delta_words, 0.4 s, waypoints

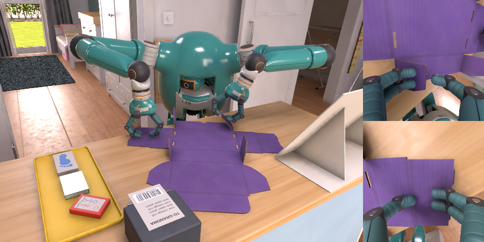R -114 466 856, 6 100 -1, -100 7 4, 26, tips 0 -22 130, 12 21 130, -12 21 130. L 167 425 949, -42 91 2, -91 -42 5, 26, tips 0 22 129, 12 -21 130, -12 -21 131. Base. Camera 1269, 1 42 91, 100 -3 0

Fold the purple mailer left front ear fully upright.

R down 4 tipaway 0 open 1t500500500i500501502m500501502 L left 14 down 31 away 1 tipleft 2 close 1t500500500i500500500m500501500 B500500500
